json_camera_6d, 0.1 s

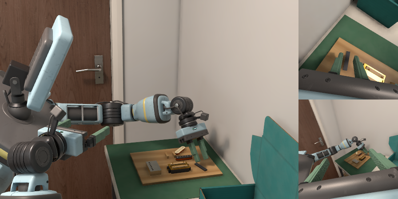R -165 73 1009, 43 -24 87, 90 13 -41, 110. L 193 215 1435, 33 92 -21, -84 18 -52, 29. Camera 1552, 1 -94 -35
{"right": {"position": [-0.165, 0.073, 1.009], "rotation": [0.014, -0.961, -0.276, 0.904, 0.130, -0.407], "gripper": 0.110}, "left": {"position": [0.193, 0.215, 1.435], "rotation": [0.440, -0.342, -0.830, -0.836, 0.183, -0.518], "gripper": 0.029}}

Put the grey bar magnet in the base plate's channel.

{"right": {"position": [-0.165, 0.073, 1.009], "rotation": [0.014, -0.961, -0.276, 0.904, 0.130, -0.407], "gripper": 0.110}, "left": {"position": [0.192, 0.229, 1.440], "rotation": [0.440, -0.344, -0.829, -0.836, 0.182, -0.518], "gripper": 0.022}}
